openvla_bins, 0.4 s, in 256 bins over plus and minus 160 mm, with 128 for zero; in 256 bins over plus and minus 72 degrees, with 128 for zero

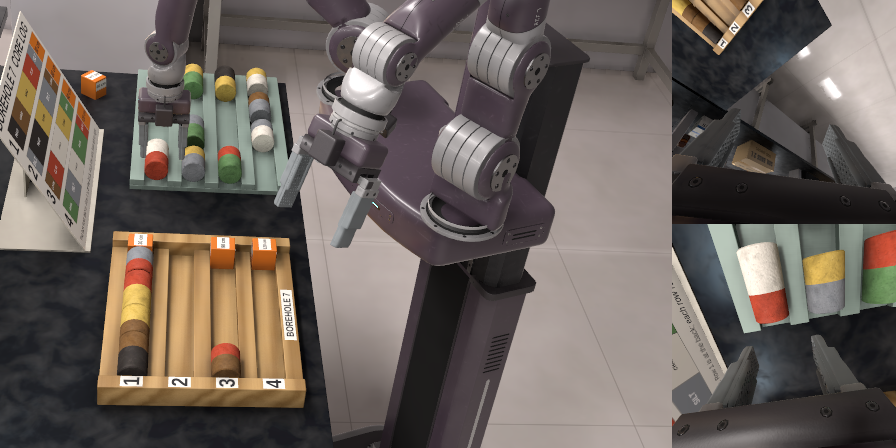R -334 -142 2067, -13 81 57, 99 4 16, 61. L -28 -8 1355, -39 87 29, 70 49 -52, 94. Base. Camera 2080, 13 -80 -58

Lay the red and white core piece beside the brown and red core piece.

112 106 169 128 128 128 167 128 128 128 128 128 128 255 128 128 128
